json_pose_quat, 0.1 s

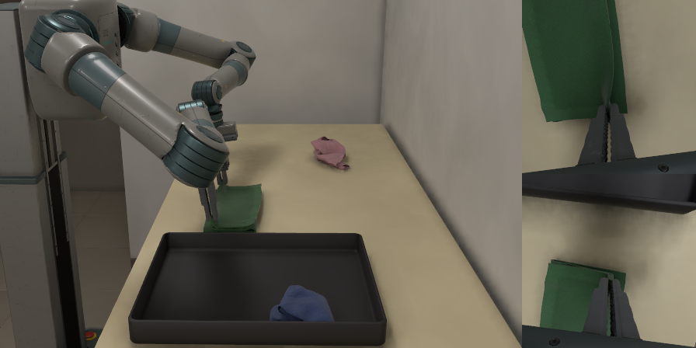R 383 -128 43, 15 -1 -99, -99 0 -15, 5. L 385 137 43, 14 0 -99, -99 0 -14, 5. Base. Camera 555 -1579 653, -3 94 -33, 100 3 -1
{"right": {"position": [0.383, -0.128, 0.043], "rotation": [0.051, -0.704, 0.706, -0.055], "gripper": 0.005}, "left": {"position": [0.385, 0.137, 0.043], "rotation": [0.050, -0.704, 0.706, -0.051], "gripper": 0.005}, "base": [0.000, 0.000, 0.000]}

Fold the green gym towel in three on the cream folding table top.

{"right": {"position": [0.379, -0.128, 0.031], "rotation": [0.061, -0.704, 0.705, -0.062], "gripper": 0.006}, "left": {"position": [0.381, 0.137, 0.031], "rotation": [0.058, -0.704, 0.705, -0.060], "gripper": 0.006}}
